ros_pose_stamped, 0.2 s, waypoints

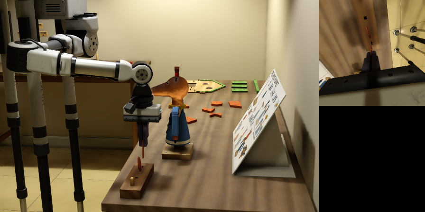R 535 -301 107, 0 -1 -100, -100 0 0, 2. Base. Camera 845 -1643 594, -18 95 -26, 98 18 -2
pose: {position: {x: 0.5347, y: -0.3015, z: 0.1066}, orientation: {x: 0.707, y: -0.707, z: 0.000, w: 0.004}}
gripper: {position: 0.0023}
base: {forward: 0.0000, left: 0.0000, turn_left: 0.000}

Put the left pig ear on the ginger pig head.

pose: {position: {x: 0.5450, y: -0.2721, z: 0.1596}, orientation: {x: 0.710, y: -0.704, z: -0.004, w: 0.003}}
gripper: {position: 0.0000}
